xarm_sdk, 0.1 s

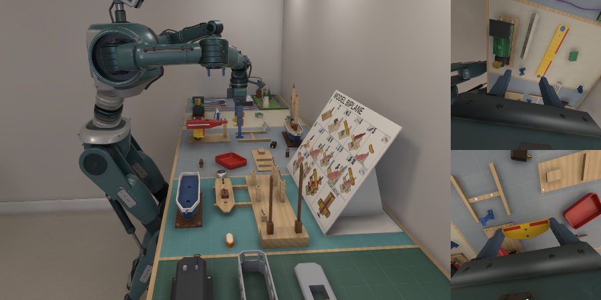R 446 -42 120, -2 -1 -100, -1 -100 1, 93. L 380 352 235, 0 0 -100, 100 -2 0, 58. Base. Camera 309 -1436 500, 6 94 -34, 100 -7 -2
right.set_servo_cartesian([446.3, -42.5, 120.0, 179.4, 1.3, -0.6])
right.set_gripper_position(717)
left.set_servo_cartesian([379.7, 352.1, 234.8, 179.8, -0.2, 89.1])
left.set_gripper_position(452)
base.move(0.0, 0.0, 0.0)

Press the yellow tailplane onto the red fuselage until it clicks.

right.set_servo_cartesian([427.2, 4.3, 124.1, 179.5, 1.4, -0.7])
right.set_gripper_position(647)
left.set_servo_cartesian([379.5, 352.3, 234.5, 179.8, -0.2, 89.1])
base.move(0.0, 0.1, 0.0)
